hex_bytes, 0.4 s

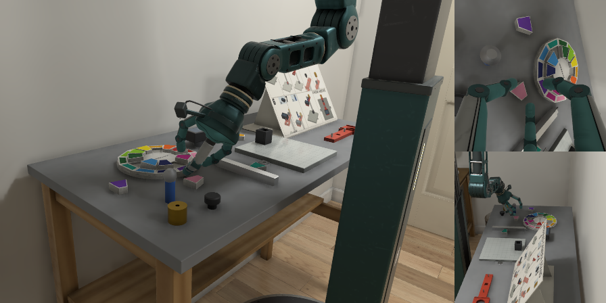R -61 253 691, -49 80 34, 14 -31 94, 51, tips 0 -34 153, 29 17 152, -30 17 152. Base. Camera 317, 2 32 95, 100 -5 0

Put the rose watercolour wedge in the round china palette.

7F07FE8197CA7DF88BA66800800800800800800800800800800800800
